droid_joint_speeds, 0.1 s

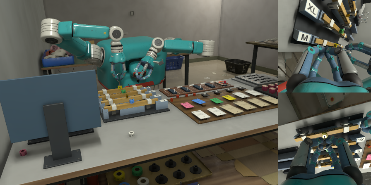R joints 124 80 -91 133 121 -82 53, 324 -229 941, 0 0 -100, 93 36 0, 14, tips 0 -14 123, 14 0 123, 0 14 123, -14 0 123. L joints 95 29 -64 125 -115 64 93, 328 -113 917, 21 -67 -71, 82 -27 50, 3, tips 0 8 122, 8 0 121, 0 -8 122, -8 0 122. Torso joints 284. Base. Camera 1358 -677 1241, -83 45 -33, 49 87 -4

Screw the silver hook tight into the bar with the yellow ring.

[-0.16, 0.00, 0.17, -0.03, -0.03, -0.08, -1.02, 0.89, 0.000, 0.000, 0.000, 0.000, 0.000, 0.000, 0.000, 0.000, 0.000, 0.000, 0.000, 0.000, 0.00, 0.00, 0.00, 0.00, 0.00, 0.00, 0.00, 1.00, 0.000, 0.000, 0.000, 0.000, 0.000, 0.000, 0.000, 0.000, 0.000, 0.000, 0.000, 0.000, 0.000, 0.000, 0.000, 0.00]
